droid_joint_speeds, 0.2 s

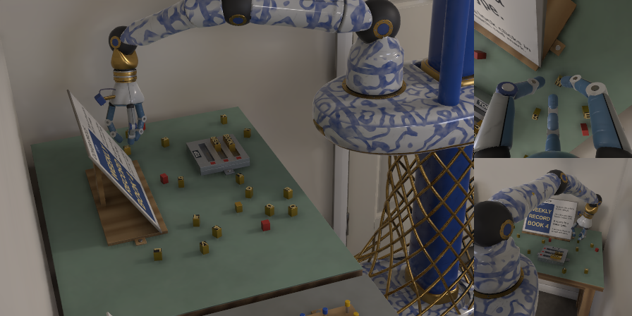R joints 11 74 -34 49 51 70 43, 662 -199 52, 11 23 -97, 7 -97 -22, 30, tips 0 -23 146, 20 12 147, -20 12 147. Torso joints 578. Base. Camera 915 1583 990, -25 -83 -50, -95 32 -5

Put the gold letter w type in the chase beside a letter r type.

[0.08, 0.11, 0.02, -0.24, 0.01, 0.09, 0.09, 0.79, 0.000, 0.000, 0.000, 0.000, 0.000, 0.000, 0.000, 0.000, 0.000, 0.000, 0.000, 0.000, 0.00]
